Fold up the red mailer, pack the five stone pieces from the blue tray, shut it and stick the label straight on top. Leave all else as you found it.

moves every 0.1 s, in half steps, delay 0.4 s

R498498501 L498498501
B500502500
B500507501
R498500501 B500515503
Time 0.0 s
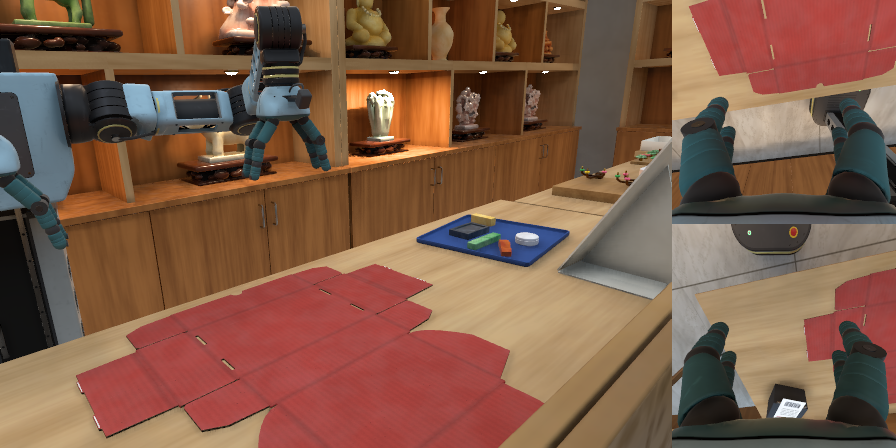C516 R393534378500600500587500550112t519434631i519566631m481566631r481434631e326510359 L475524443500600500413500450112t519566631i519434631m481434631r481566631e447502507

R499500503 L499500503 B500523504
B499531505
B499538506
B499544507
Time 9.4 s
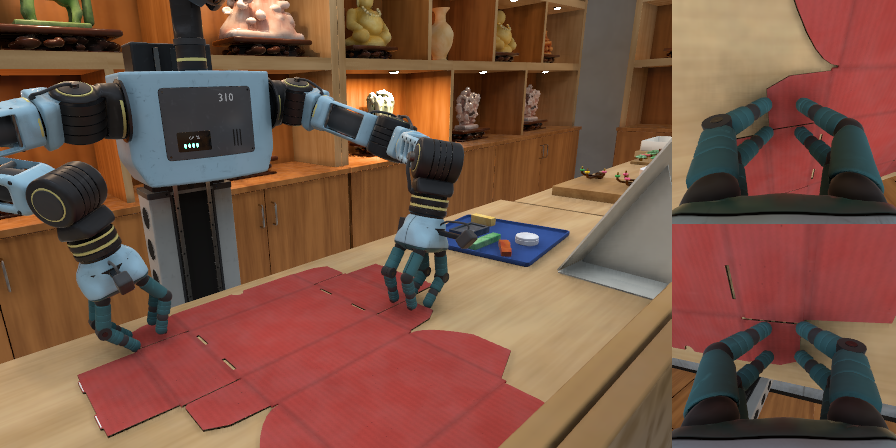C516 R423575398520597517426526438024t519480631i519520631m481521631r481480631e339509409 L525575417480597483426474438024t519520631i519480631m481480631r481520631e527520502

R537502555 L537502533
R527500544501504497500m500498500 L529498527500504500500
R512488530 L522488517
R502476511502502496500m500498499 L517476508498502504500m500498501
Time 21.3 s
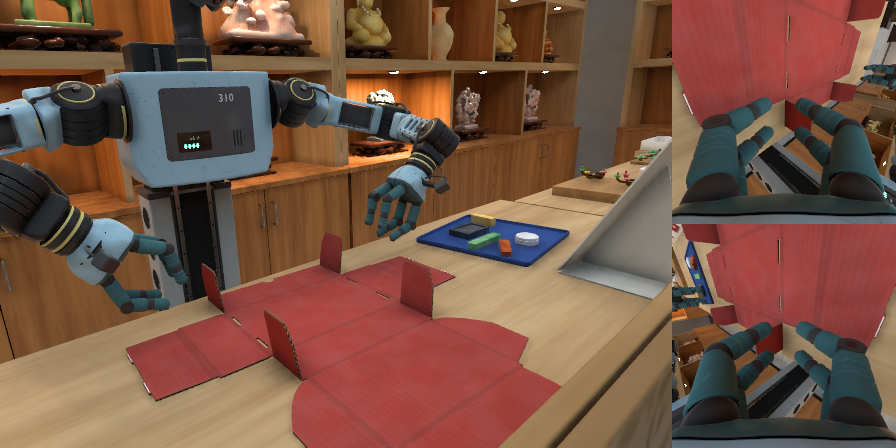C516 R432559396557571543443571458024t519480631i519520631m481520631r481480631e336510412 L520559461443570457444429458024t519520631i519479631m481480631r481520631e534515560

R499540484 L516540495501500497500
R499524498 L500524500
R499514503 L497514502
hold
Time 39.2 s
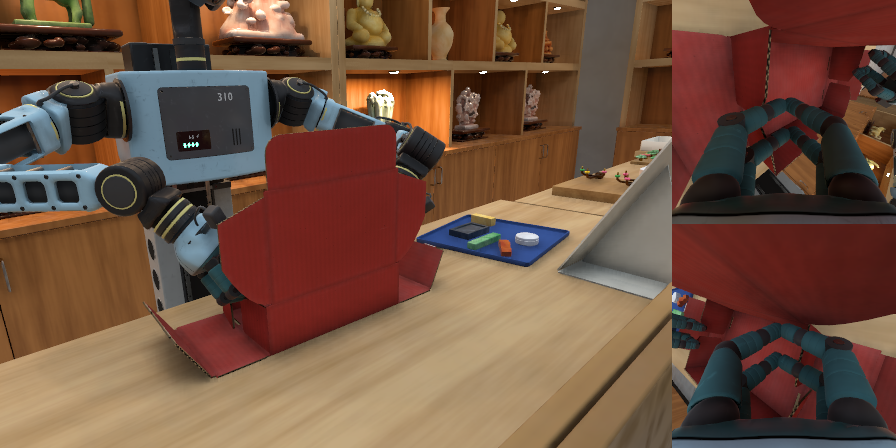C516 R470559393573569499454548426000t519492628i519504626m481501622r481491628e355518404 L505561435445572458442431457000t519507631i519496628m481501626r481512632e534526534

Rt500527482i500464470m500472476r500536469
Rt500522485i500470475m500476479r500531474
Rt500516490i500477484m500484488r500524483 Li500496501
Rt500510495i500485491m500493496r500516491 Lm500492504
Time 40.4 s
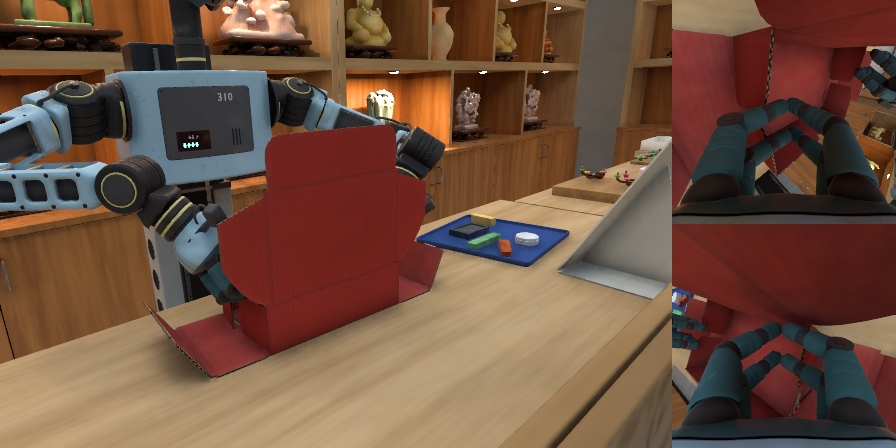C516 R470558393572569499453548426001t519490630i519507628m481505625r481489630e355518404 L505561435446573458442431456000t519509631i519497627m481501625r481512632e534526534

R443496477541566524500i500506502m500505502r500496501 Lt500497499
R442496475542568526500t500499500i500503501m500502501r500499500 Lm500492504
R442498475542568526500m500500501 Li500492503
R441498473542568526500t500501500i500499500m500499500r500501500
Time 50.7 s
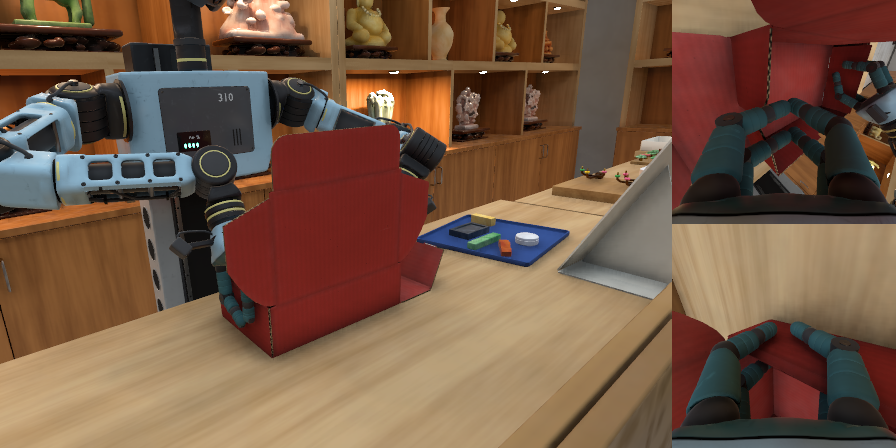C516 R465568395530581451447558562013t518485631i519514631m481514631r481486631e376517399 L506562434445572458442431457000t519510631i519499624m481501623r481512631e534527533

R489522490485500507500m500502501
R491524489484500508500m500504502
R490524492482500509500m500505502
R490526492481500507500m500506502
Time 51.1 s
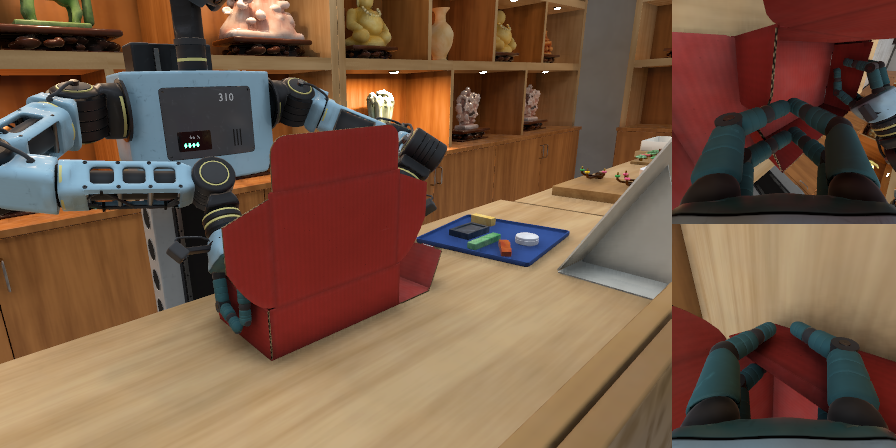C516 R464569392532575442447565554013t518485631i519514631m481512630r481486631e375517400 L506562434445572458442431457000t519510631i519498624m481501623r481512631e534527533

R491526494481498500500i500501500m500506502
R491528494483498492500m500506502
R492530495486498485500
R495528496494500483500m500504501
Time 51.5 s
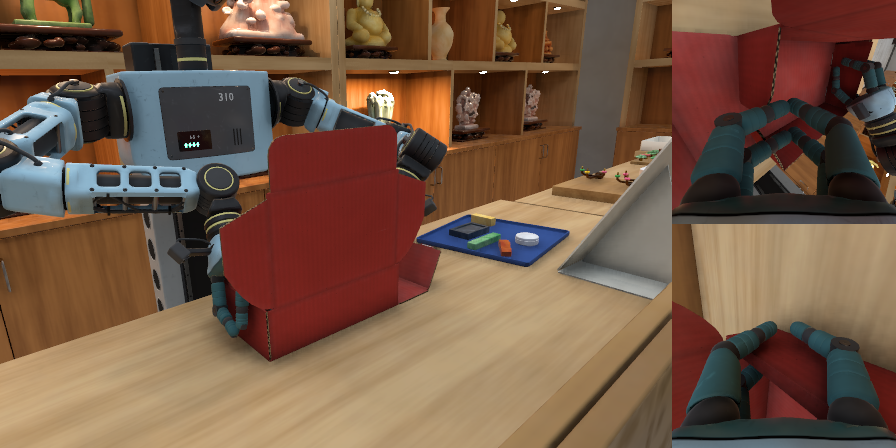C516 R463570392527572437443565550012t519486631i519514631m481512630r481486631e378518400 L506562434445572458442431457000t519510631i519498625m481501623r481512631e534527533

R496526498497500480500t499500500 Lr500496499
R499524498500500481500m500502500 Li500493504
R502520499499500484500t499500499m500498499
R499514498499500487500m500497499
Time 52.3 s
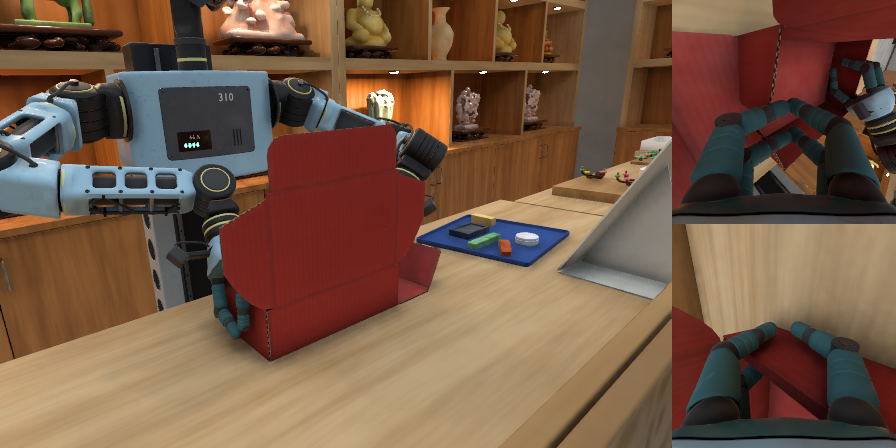C516 R464571392532574440447566553013t518485631i519515631m481517632r481486631e375518400 L506562434445572458442431457000t519510631i519498624m481501623r481512631e534527533

hold
Rt500500501
hold
hold
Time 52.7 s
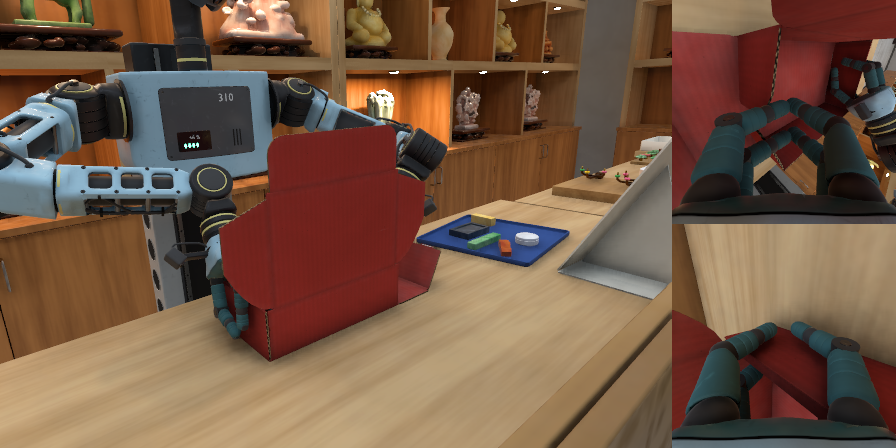C516 R464571392533573441449567554013t519486630i519515631m481515631r481486631e374518400 L506562434445572458442431457000t519509631i519498625m481501623r481512631e534527533

hold
hold
Ri500499500
hold
hold
hold
hold
hold
hold
Ri500501500
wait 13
Ri500500499
hold
hold
hold
hold
Ri500500501
hold
hold
hold
hold
Ri500501500
hold
hold
Lt500497499
hold
Lm500492505
hold
Lt500498499
hold
Ri500499500
hold
hold
hold
hold
hold
hold
hold
hold
hold
Ri500501501
hold
Ri500501500
hold
hold
hold
hold
R498516497492500495500
R498522497491500496500
R496526498486498497500
R495528496485498498500i500499500
R495530496485498495500
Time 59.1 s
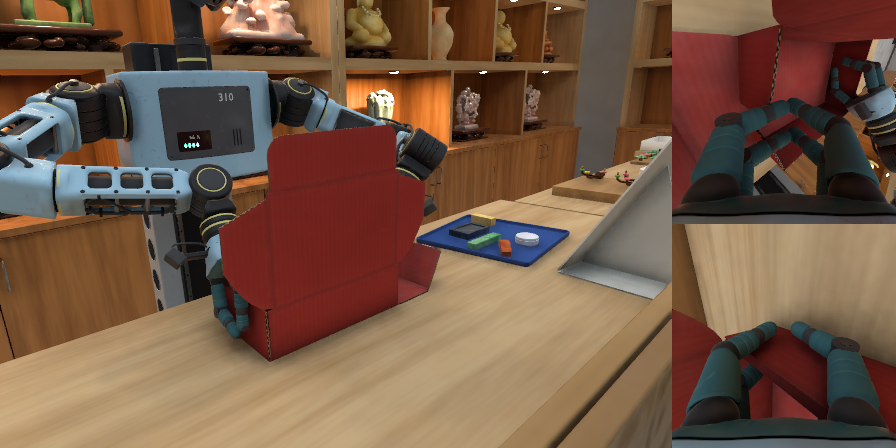C516 R464570392534573441449567554013t519486631i519515631m481515631r481486631e374518400 L506562434445572458442431457000t519509631i519498625m481501623r481512631e534527533

R495532496486500492500
hold
R494530494
Rt500500499
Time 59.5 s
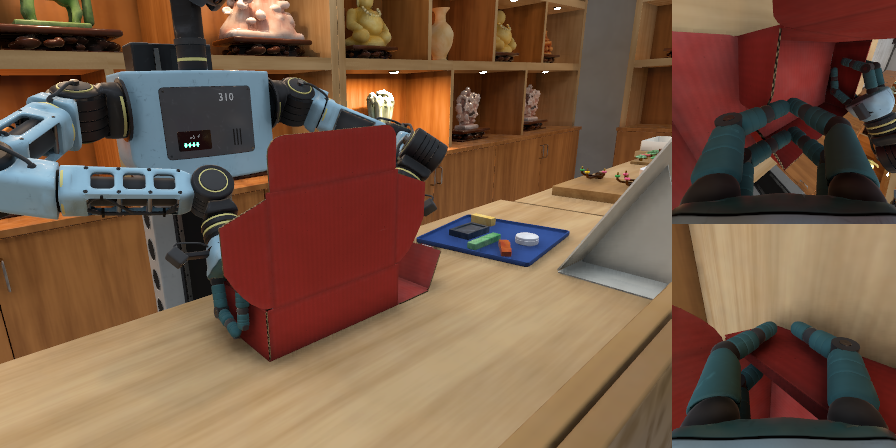C516 R464571392533572439447567552013t519486631i519515631m481515631r481486631e375518400 L506562434445572458442431457000t519509631i519498625m481501623r481512631e534527533

Ri500501500
hold
hold
hold
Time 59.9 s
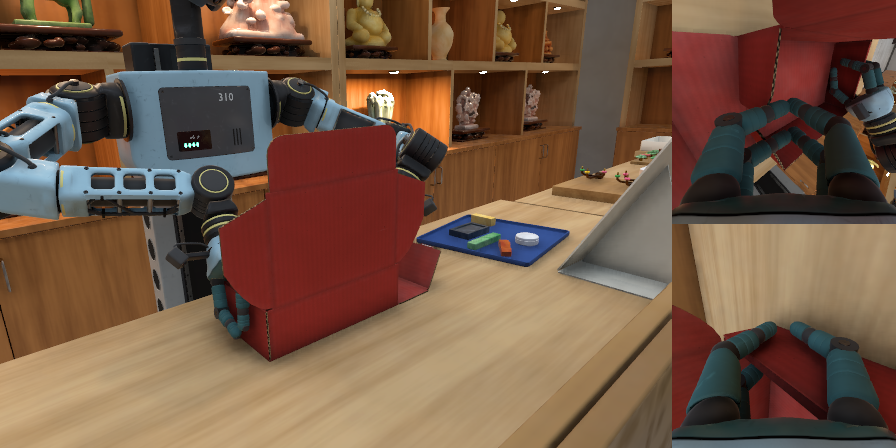C516 R464571392533572440447567552012t519485631i519514631m481515631r481486631e375518400 L506562434445572458442431457000t519509631i519498625m481501623r481512631e534527533

hold
hold
Rt500500501
Ri500500499
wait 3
Lm500491505
Ri500501501
Rt500501499
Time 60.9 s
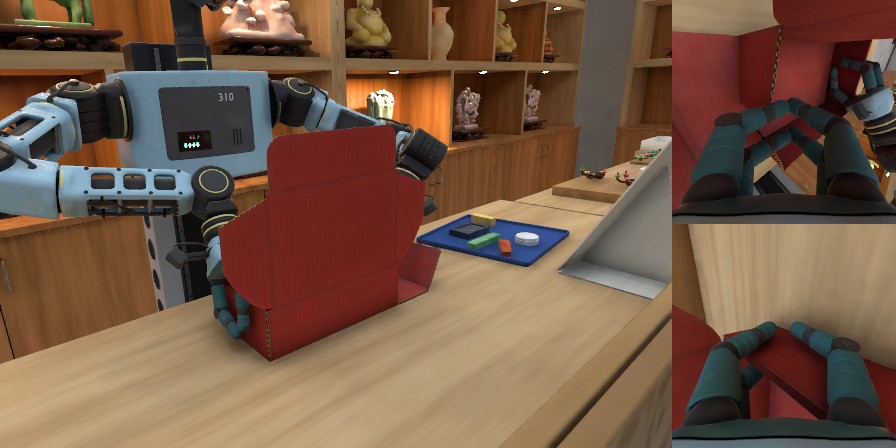C516 R464571392533572439447567552013t518485631i519514631m481515631r481486631e375518400 L506562435445572458442431457000t519510631i519498625m481501624r481512631e534527533

hold
hold
Li500493504
Lt500498499
hold
hold
Ri500499500
Rt499500501
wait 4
Rt501500499
hold
hold
hold
Ri500501500
hold
L496508498
R497522495490502492500 L493482500
R498518497495502492500t500501500 L495456503504496502500i500492504
R498512497495502492500 L510452515514476503500t500502500i500492503m500491504r500500499
R497506495495502492500 L530462529526454505500t500507501i500491502m500490503r500506501
L546478540536438506500t500510501i500491502m500489502r500509501
Rt500499500 L552486543541432505500m500492502r500507501
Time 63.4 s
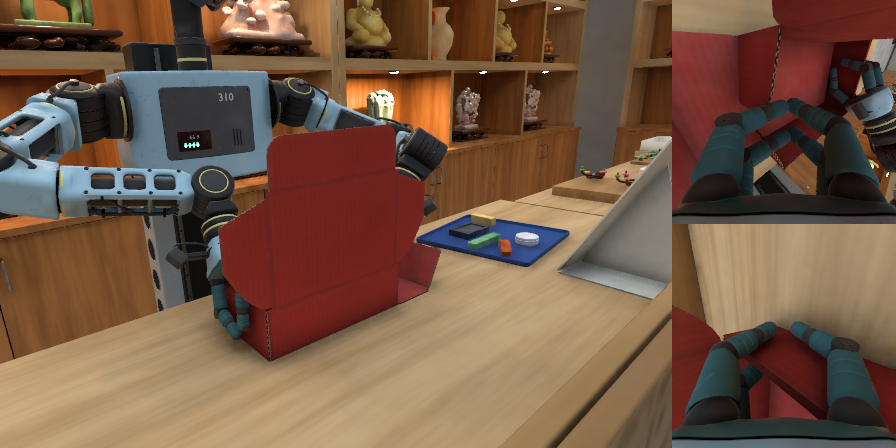C516 R464571392532573440447566553013t519485631i519515631m481515631r481486631e375518400 L506561435445572458442431457000t519509630i519494627m481496626r481511631e534526533

R498508497494500494500 L554488542544430506500t500503500i500497501m500496501r500503500
L553490540544428506500t500499500i500500501m500499501
Ri500499500 L553490540544428506500m500501500r500499500
L553490540544428506500i500501500
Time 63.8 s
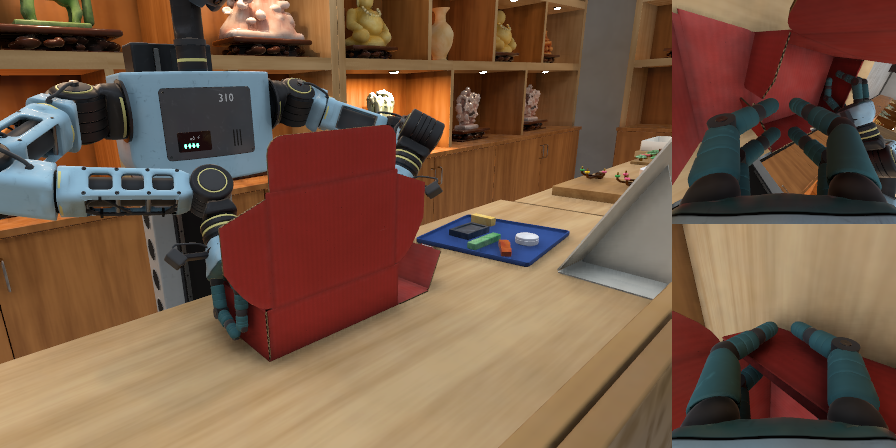C516 R464571392533574441448566554012t519486631i519515631m481515631r481486631e374518400 L510555438452576457455436437013t519515631i519486630m481487630r481514631e536522538

L553490540545428505500t500499500i500501500r500499500
L553490540545428505500i500501500m500501500r500499500
L552490538545430505500t500499500i500501500r500499500
L552494538544430506500i500501500
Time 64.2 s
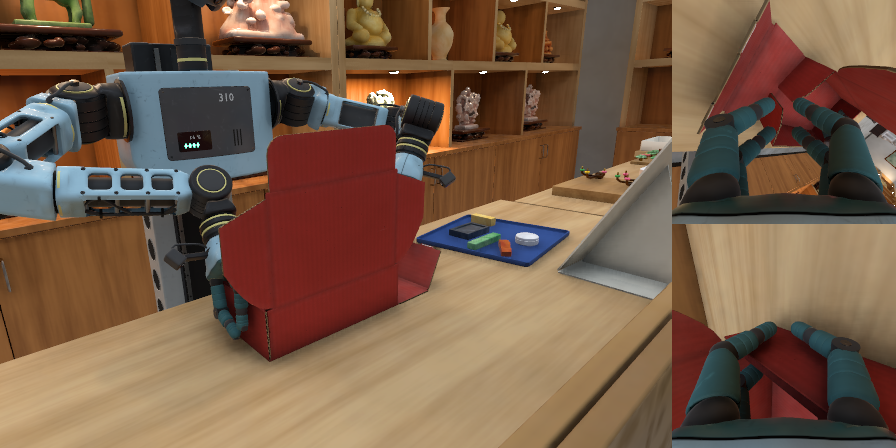C516 R464571392534573440449567553013t519485631i519515631m481515631r481486631e374518400 L521553447469587461494457410017t519516631i519483631m481483631r481517631e538515544

L552506538540436503500t500499500i500502500m500501500r500499500
L551524537536444501500i500501500r500499500
L543560532527462498500
L532592525519480493500
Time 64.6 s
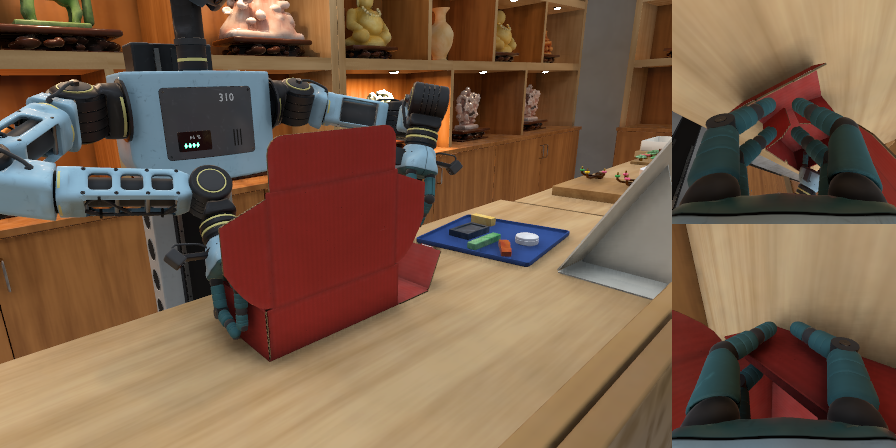C516 R464571392534573440449567553013t519485631i519514631m481515631r481486631e374518400 L529551453479594472530479407015t519516631i519484631m481484631r481516631e538513543

Ri500501500 L512614511518494484500
L493614497518500477500
L486584490514500482500
L488548491507500489500
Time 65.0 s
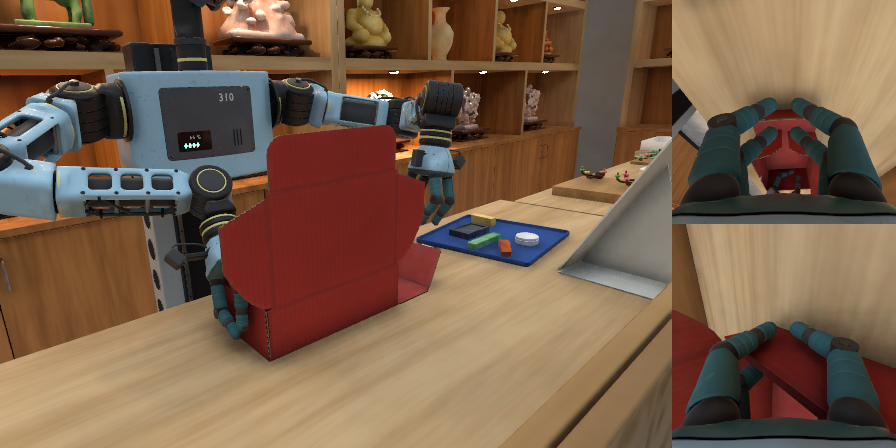C516 R464571392534573440449567553013t519485631i519514631m481515631r481486631e374518400 L538555459484598486560498420013t519515631i519485631m481485631r481515631e538512542

L492520495
L496506498501502497500
hold
L499500498
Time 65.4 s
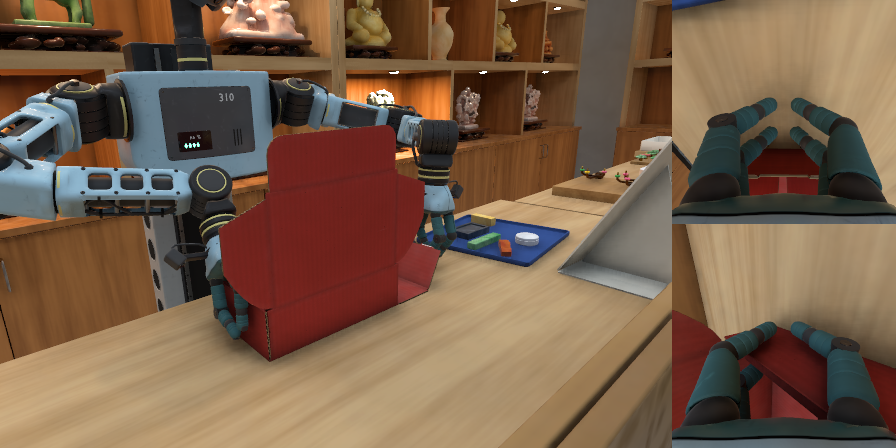C516 R464571392534573440449567553013t519485631i519515631m481515631r481486631e374518400 L539574460494600496562500422013t519515631i519485631m481485631r481515631e537518538

Ri500499500
hold
hold
hold
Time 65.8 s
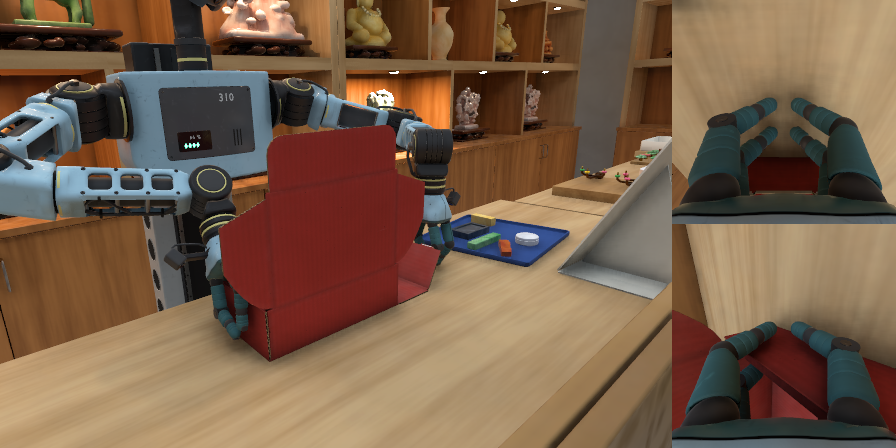C516 R464571392534573440449567553013t519485631i519515631m481515631r481486631e374518400 L539575460496600497562500421013t519515631i519485631m481485631r481515631e537519538

L496500498
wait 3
L477494482494500509500
L456490464490500514500
Ri500501500 L444494455496500505500
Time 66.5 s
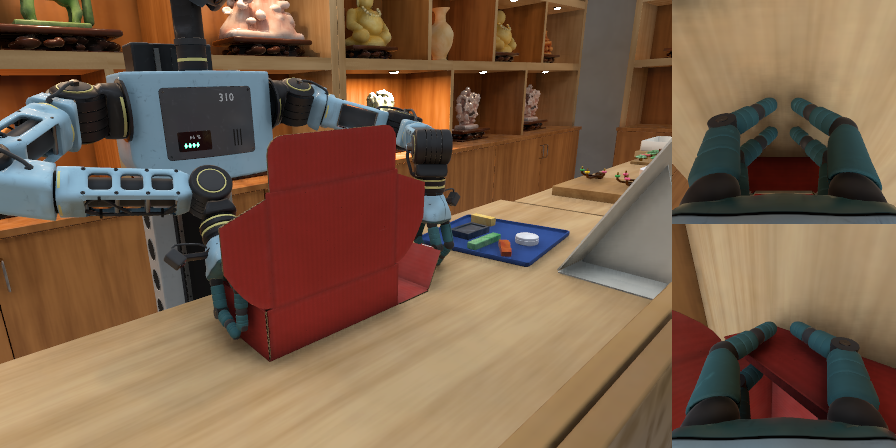C516 R464571392534573440449567553013t519485631i519514631m481515631r481486631e374518400 L539576460496600497562500421013t519515631i519485631m481485631r481515631e537519538

L449504459505500492500
L463506471
L478500483502500496500
L489488493492500510500
L491476496482500523500
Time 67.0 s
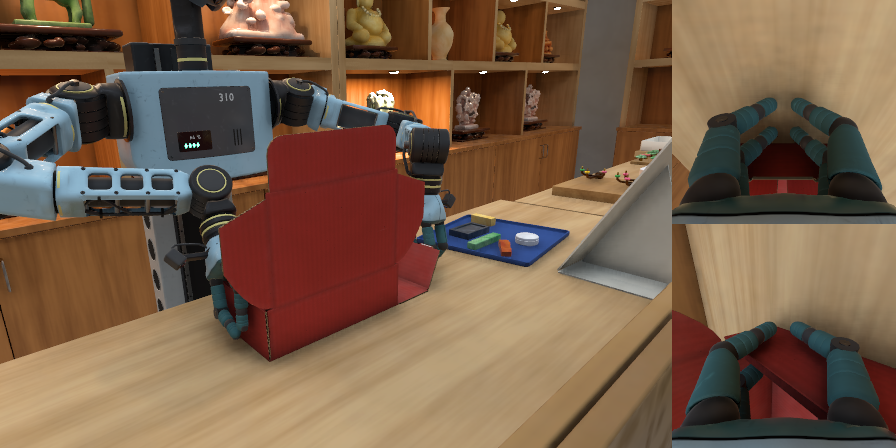C516 R464571392534573440449567553013t519485631i519514631m481515631r481486631e374518400 L533574455491599493562500421013t519515631i519485631m481485631r481515631e537520535

L490468495473500533500
L488462491469500538500m500500501
Ri500499500 L482460486470500540500r500499500
L476460480470500540500
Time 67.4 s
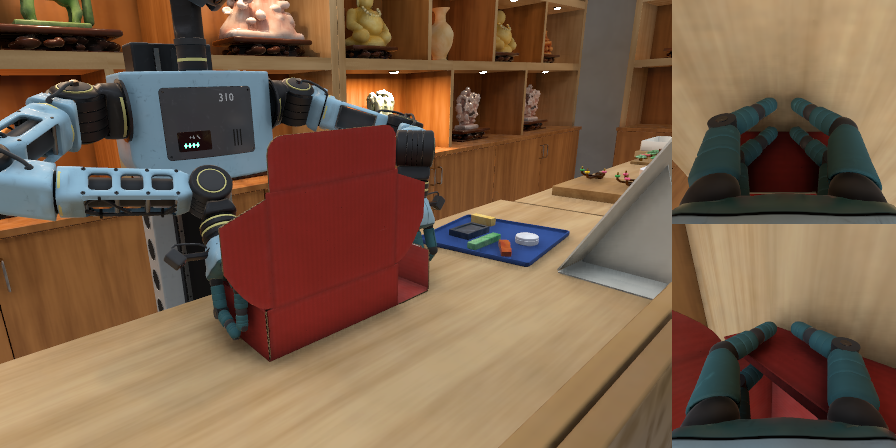C516 R464571392534573440449567553014t519485631i519515631m481515631r481486631e374518400 L529575451494600495562500421013t519515631i519485631m481485631r481515631e536521531

L468466475470500540500
L467470473469500538500
L463474471472500534500
L459476469474500530500
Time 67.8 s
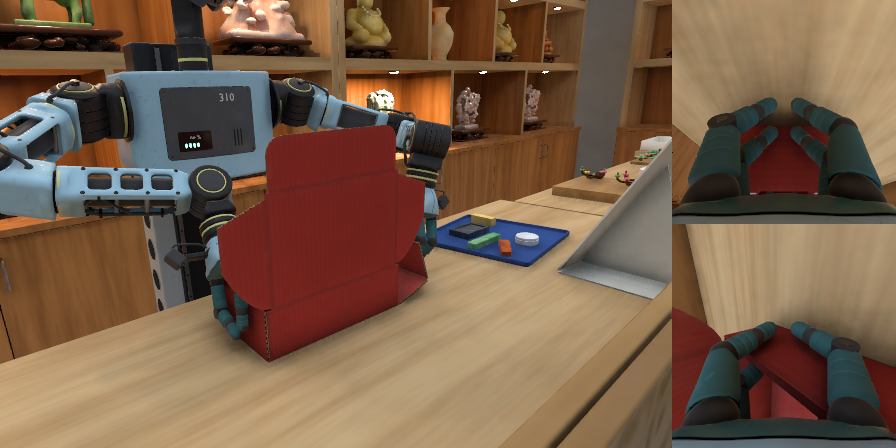C516 R464571392534573441449567553013t519485631i519515631m481515631r481486631e373518400 L527569450474594479562500422013t519515631i519485631m481485631r481515631e537520538

L456480466482500523500e497510495
L457482465487500517500
L463484471488500515500
L469484477490500514500
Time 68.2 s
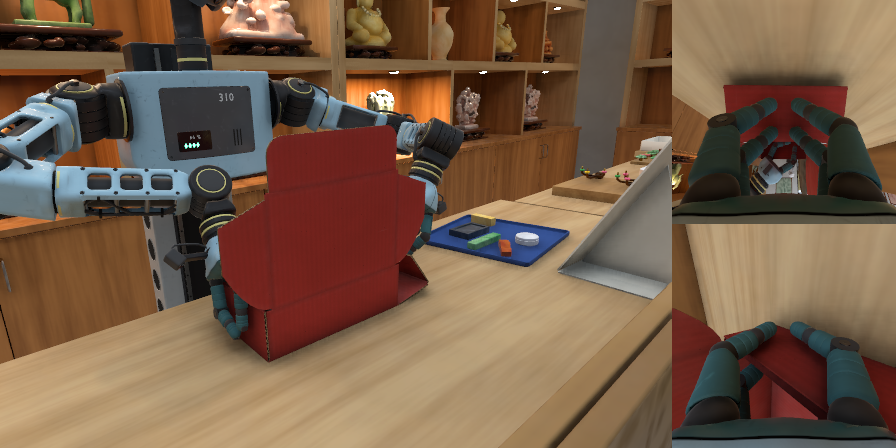C516 R464571392534573441449567553013t519485631i519514631m481515631r481486631e374518400 L521563445454582464562500421013t519515631i519485631m481486631r481514631e536522541

Ri500501500 L470490479498500501500
L466494476512500485500
L468498475523500472500
L469502477527500467500
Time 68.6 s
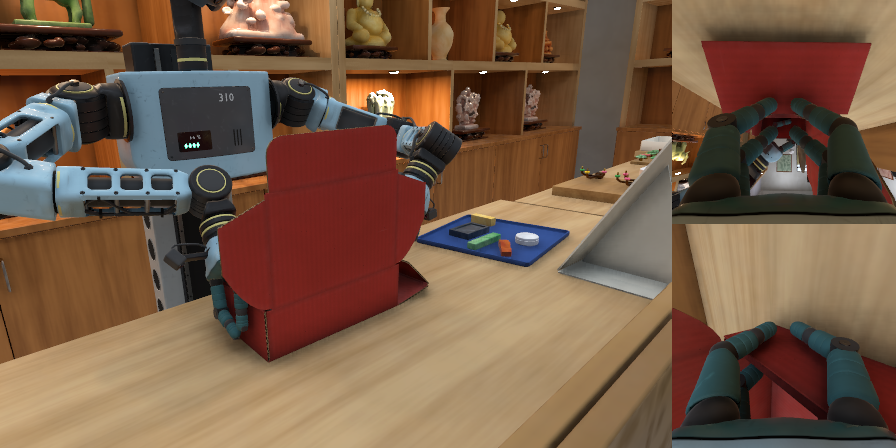C516 R464571392534573441449567553013t519485631i519514631m481515631r481486631e374518400 L513559439444571456562500421013t519514631i519485631m481485631r481514631e535524539

L478512483529500463500
L483520487528500461500
R499508498 L489524490530498460500
L490524492528498461500
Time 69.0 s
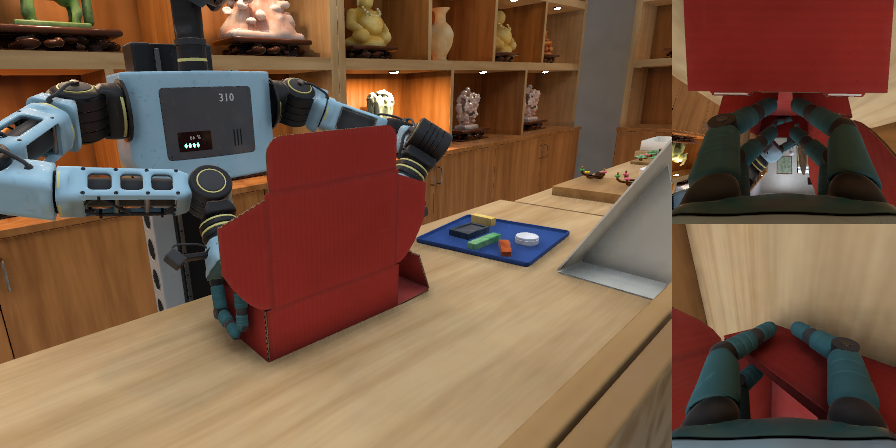C516 R464571392534573440449567553013t519485631i519515631m481515631r481486631e374518400 L509558436448576460562500421013t519515631i519485631m481485631r481514631e535524534

Ri500499499 L491524494529500463500
L492522495526500463500
L497520492515498460500
L503518489500496458500
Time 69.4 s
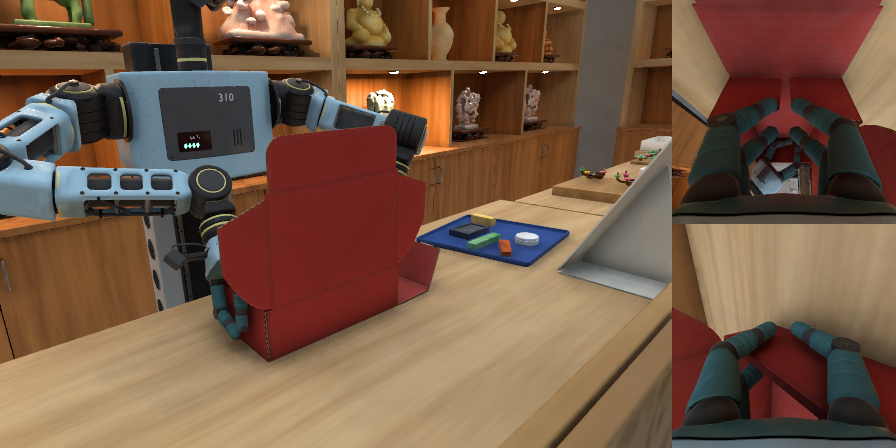C516 R464571392534573441449567553014t519485631i519515631m481515631r481486631e374518400 L506561434466590474562500421013t519514631i519485631m481485631r481514631e535521523

Ri500500501 L506514487485494457500
L508510486476496458500
L509506488472498459500
L509504488472498459500
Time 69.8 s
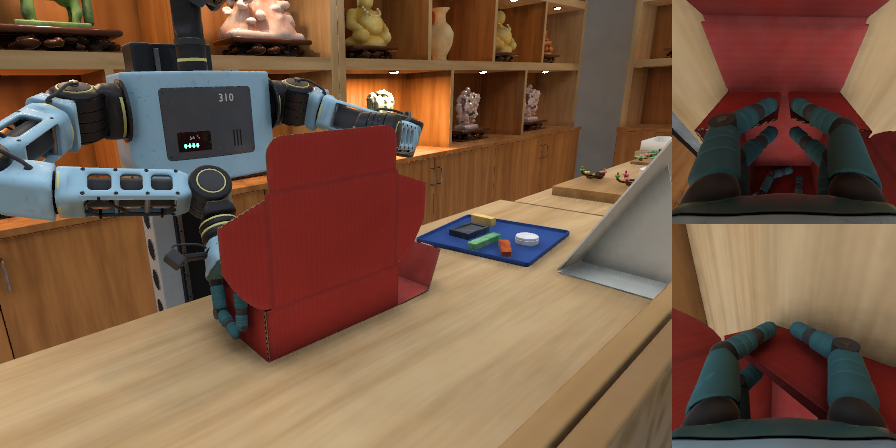C516 R464571392534573440449567553013t519485631i519514630m481515631r481486631e374518400 L506566433491599488562496422013t519514631i519485631m481485631r481514631e533519512

L508504490472500459500
Ri500501500 L511506491472500459500
L513506494475502459500
L514506496477502463500
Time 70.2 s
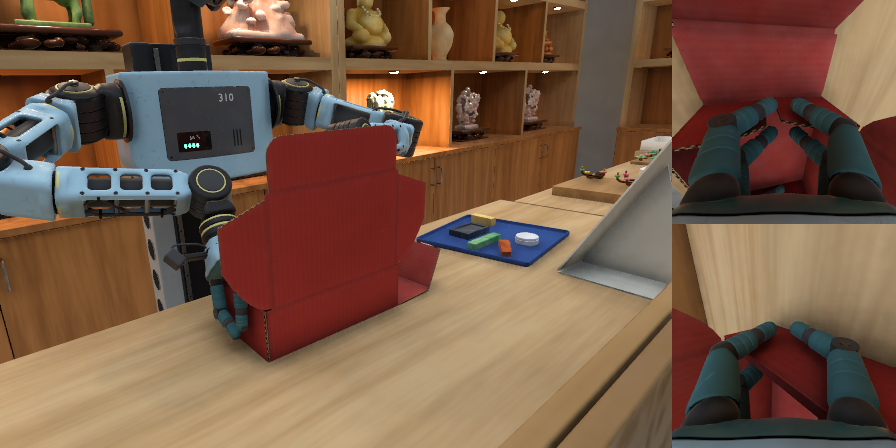C516 R464571392534573440449567553013t519485631i519514631m481515631r481486631e374518400 L508568430513597477561474425013t519515631i519485631m481485631r481514631e533519512

L514506500483502468500
L515506505490502476500
L514506508495502484500
L511508507498502489500
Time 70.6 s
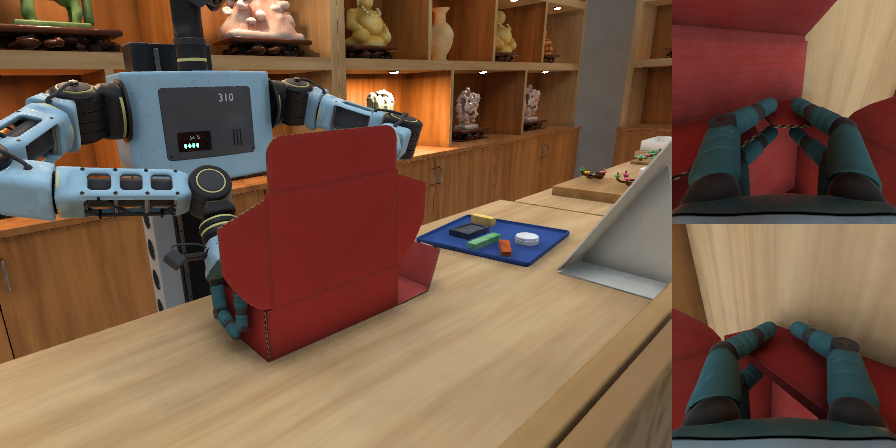C516 R464571392534573440449567553013t519485631i519515631m481515631r481486631e374518400 L511568428537584461550446432013t519515631i519485631m481485631r481514631e533520513

Ri500499500 L507514507503500489500
L505518504503500486500
L503518505503502482500
L503516505502502480500
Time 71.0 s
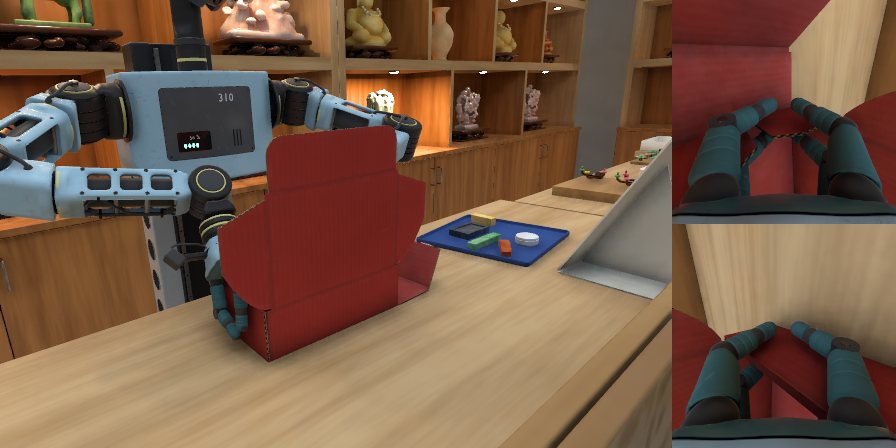C516 R464571392534573440449567553014t519485631i519515631m481515631r481486631e374518400 L513569429548576455541436435013t519515631i519485631m481485631r481514631e533521514

L503514505500502481500e496498486
Re500500500 L500516504498502485500e498494489
L499516503489502490500e502492496
L498520504483502496500e504496507
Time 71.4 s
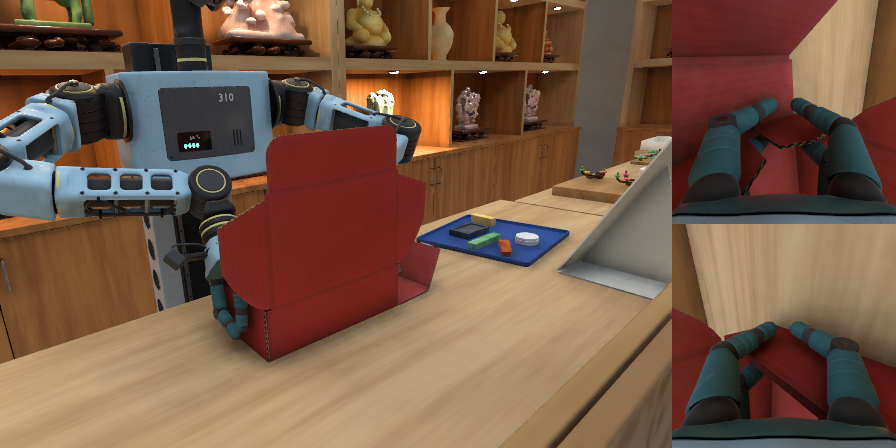C516 R463571392534573440449567553013t519485631i519514631m481515631r481486631e374518400 L515571429554572456535434434013t519515631i519485631m481485631r481514631e532522513

L494520501480500503500
Ri500500499 L493522500482500504500
hold
L497518502488500496500
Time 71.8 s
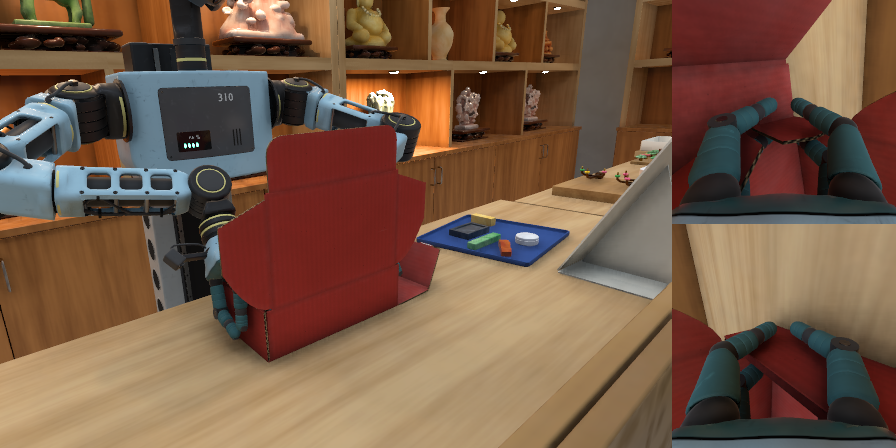C516 R463571392534573440449568553013t519485631i519514631m481515631r481486631e374518400 L515572430556570456531433433013t519515631i519485631m481485631r481514631e532520512

Ri500501500 L497514502491498494500
L496506500493498497500
L496498500492498498500
L494490499492498498500
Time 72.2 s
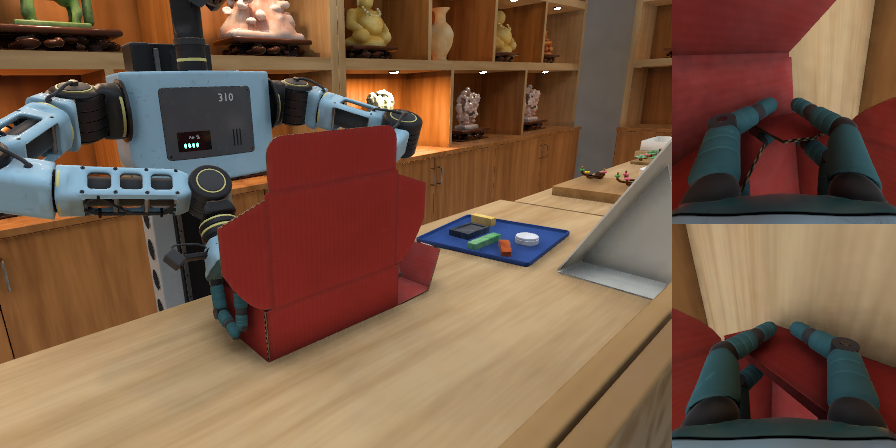C516 R464571392534573440449567553013t519485631i519514630m481515631r481486631e374518400 L514572429550572452536432436013t519515631i519485631m481485631r481514631e533519514

L497488499
Ri500500501
L500496500496498498500
Ri500500501
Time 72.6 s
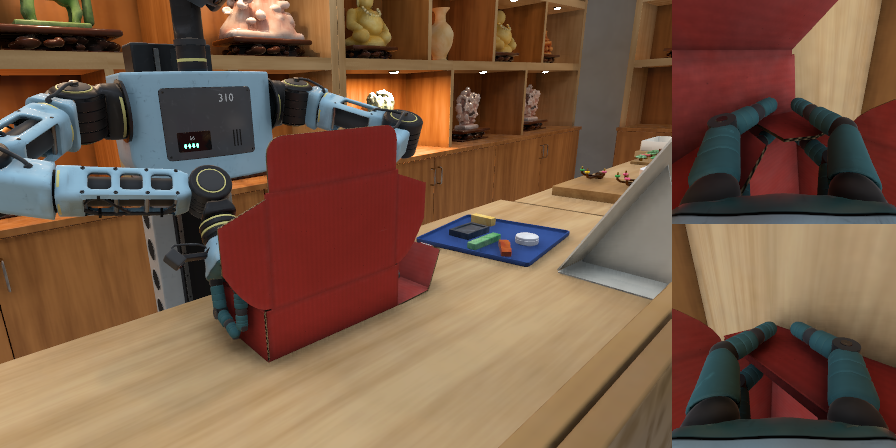C516 R464571392534573441449567554013t519485631i519515630m481515631r481486631e374518400 L513572429549573453538433436013t519515631i519485631m481485631r481514631e533519514

hold
hold
hold
hold
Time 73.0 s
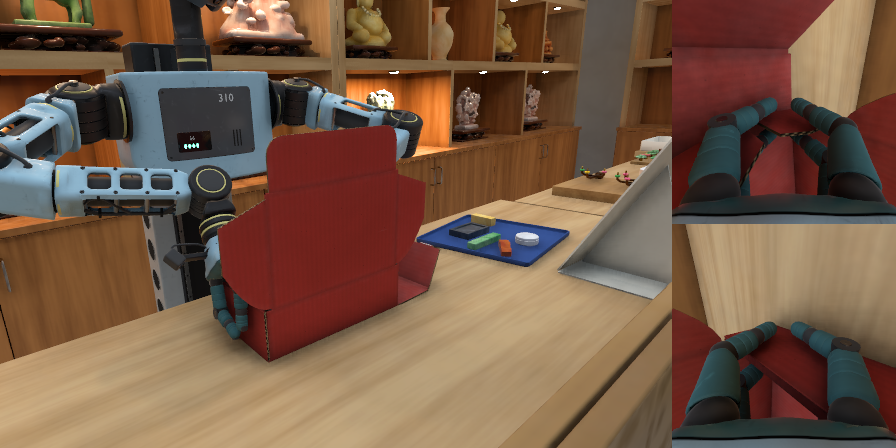C516 R464571392534573440449567553013t519485631i519515631m481515631r481486631e374518400 L513571429550572451538431438013t519515631i519485631m481485631r481514631e533519514

hold
L500500500
Ri500500499
hold
Ri500499499
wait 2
L497502495499502506500
L495500492496502512500
L494494490496502517500
L493482493498500520500
Ri500500501 L491456501509500525500
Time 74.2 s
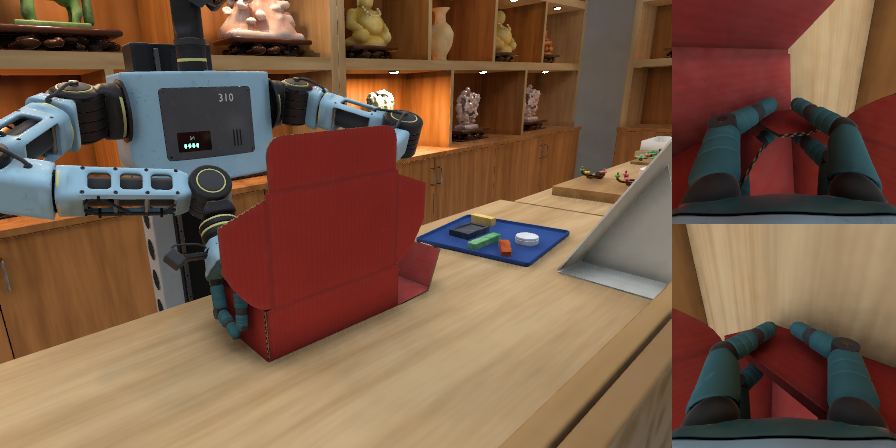C516 R464571392534573440449567553013t519485631i519514631m481515631r481486631e374518400 L513571429550571451538431438013t519515631i519485631m481485631r481514631e533519514

L492428510521500530500
L491408520531500535500
L494406532536500539500
L516422549537502541500
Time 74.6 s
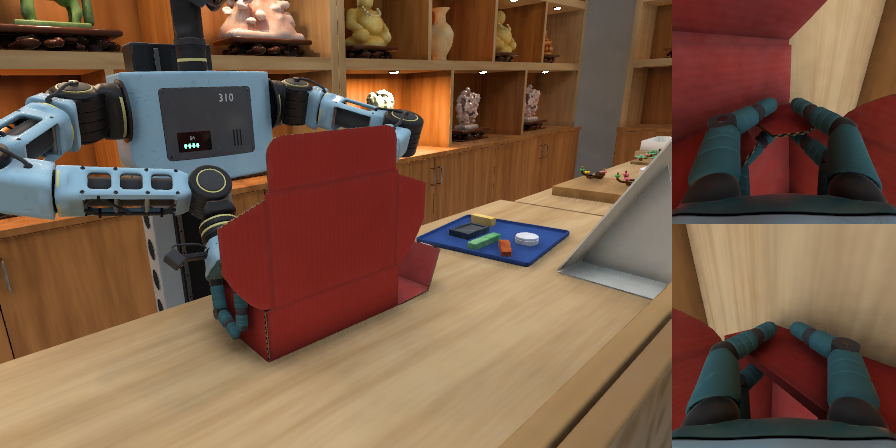C516 R464571392534573440449567553013t519485631i519514631m481515631r481486631e374518400 L512569427543575450544434439013t519515631i519485631m481485631r481514631e534518515

L542444563534504540500
L572468573529504539500
L589486579523504537500
Ri500500499 L597496581521504534500
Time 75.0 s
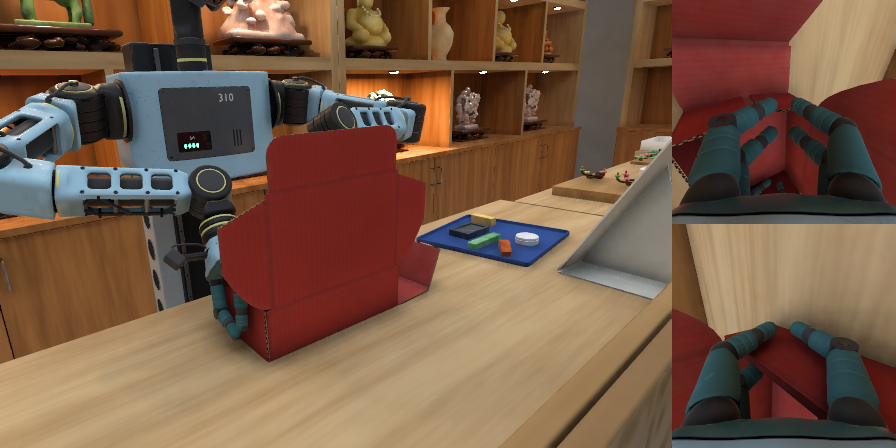C516 R464571392534573440449567553013t519485631i519514632m481515631r481486631e374518400 L511554432524591466557459429013t519515631i519485631m481485631r481514631e536510517

L598504582520504532500
L592520577518502529500
L584540568515502524500e500498549
L563570552510502513500
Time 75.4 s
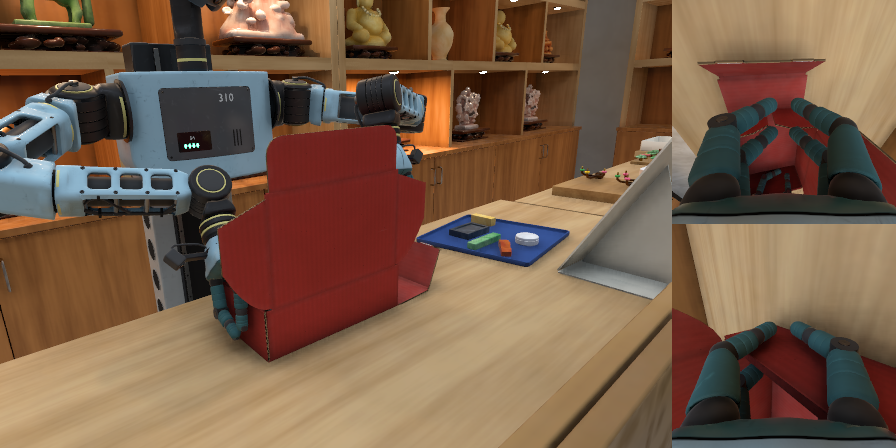C516 R464571392534573440449567553013t519485631i519514632m481515631r481486631e374518400 L522550444504597478561480423013t519515631i519485631m481485631r481514631e539508527

L542594533508500502500
Ri500501500 L512608511511500488500
L492606495516500481500
L485578491513500483500
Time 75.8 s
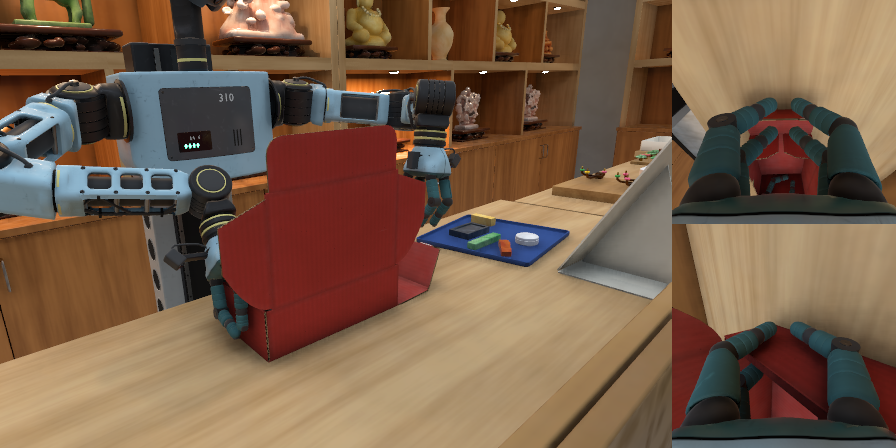C516 R464571392534573440449567553013t519485631i519514631m481515631r481486631e374518400 L538556457487598488561499421013t519515631i519485631m481485631r481514631e539507540

L488544491507500489500
Ri500500501 L493518497
hold
hold
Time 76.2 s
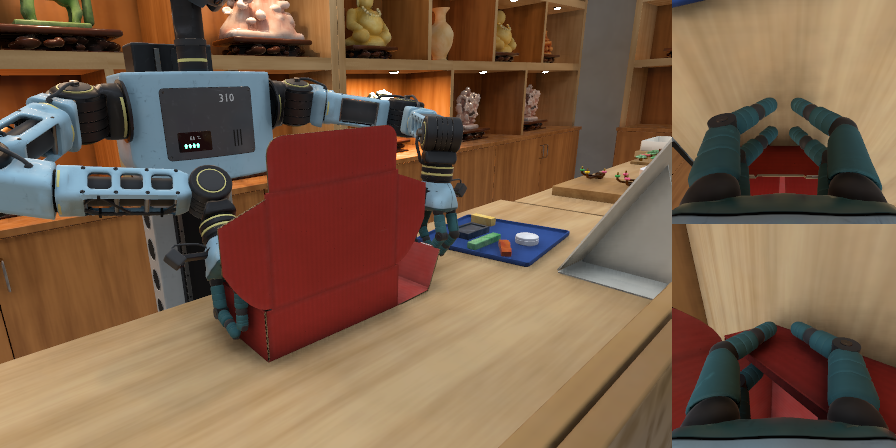C516 R464571392534573440449567553014t519485631i519515631m481515631r481486631e374518400 L540573459494600496561501421013t519515631i519485631m481485631r481514631e539512537

hold
Ri500499500
hold
L502476503498500504500t500512500i500488500m500488500r500512500
L506436510492500510500t500524500i500476500m500476500r500524500
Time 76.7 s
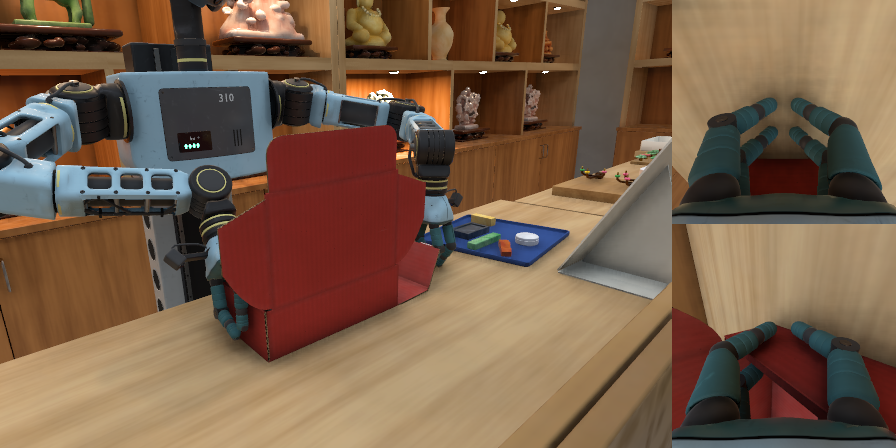C516 R464571392534573440449567553013t519485631i519515632m481515631r481486631e374518400 L539576458496600497561500421013t519515631i519485631m481485631r481514631e539513536

Ri500500499 L503400508490500511500t500524500i500476500m500476499r500525500
L488382496496500505500
L463390474503500498500
L434414451509500492500m500497500
L415450435511500488500
L402484426510500486500
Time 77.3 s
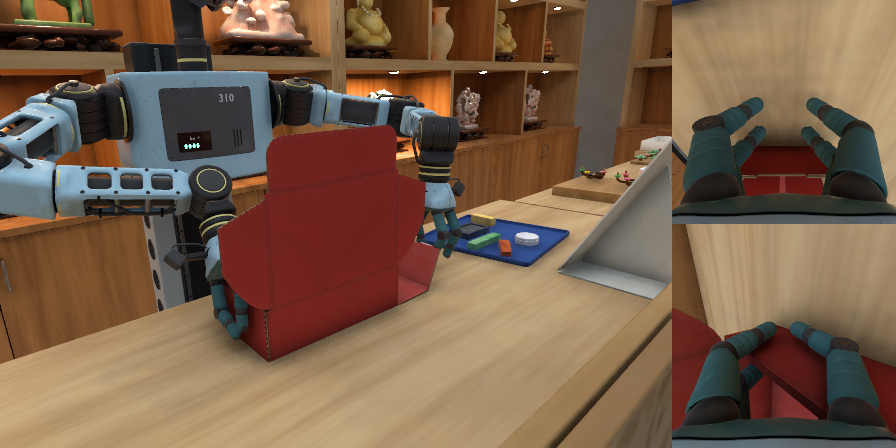C516 R464571392534573440449567553013t519485631i519514631m481515631r481486631e374518400 L540567459492599493561499421052t519535632i519467631m481467632r481532632e539510539

L416524437510500489500
Ri500500501 L443564458
L463586474e488528470
L470586479
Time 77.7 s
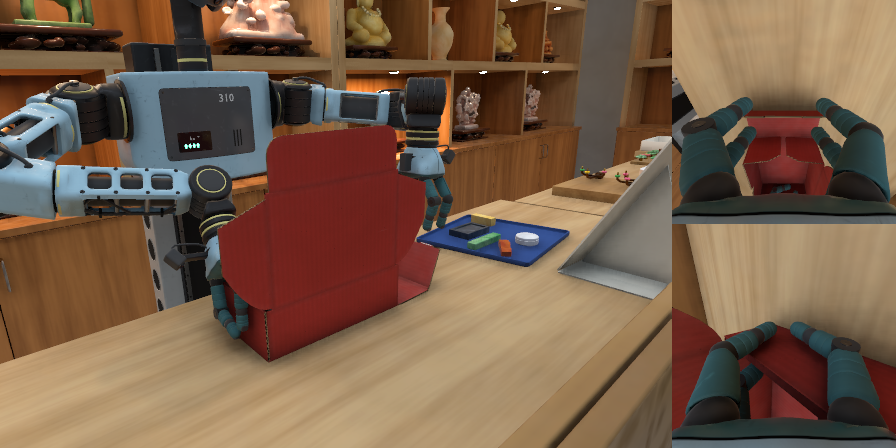C516 R464571392534573440449567553013t519485631i519514631m481515631r481486631e374518400 L531552453495600496561500421065t519541631i519460631m481459631r481541631e539507530

L461566472
L451536462
L439514455
L435502453
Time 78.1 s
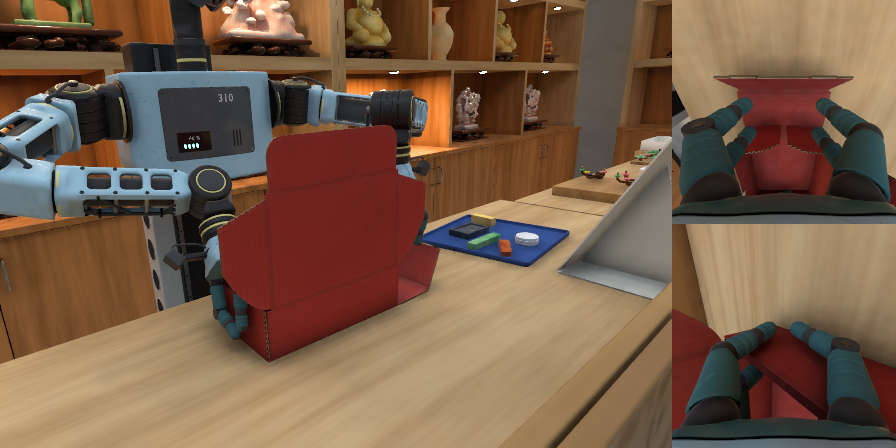C516 R464571392534573440449567553013t519485631i519515631m481515631r481486631e374518400 L520559444500600501561501421065t519541631i519459631m481459631r481541631e537510518

L434500451
Ri500500499 L434500451
L446500458
L465500474
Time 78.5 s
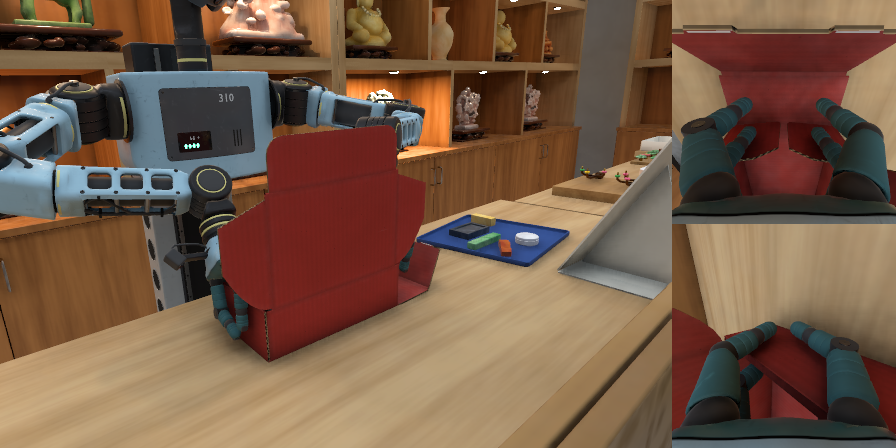C516 R464571392534573440449567553013t519485631i519515632m481515631r481486631e374518400 L511568437500600501561501421065t519541631i519459631m481459631r481541631e533513509

L505498504t500488500i500512500m500512500r500488500
L547496537
L575482560498500501500t500488500i500512500m500512500r500488500
L583460566497500502500t500487500i500512500m500512500r500488500
